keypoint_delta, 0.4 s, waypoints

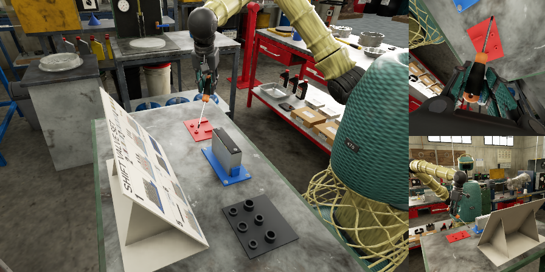R 15 369 821, 9 96 26, -95 0 32, 32. Camera 554, 0 59 81, 100 -1 0

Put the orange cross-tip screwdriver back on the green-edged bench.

R496558609426509426498509422
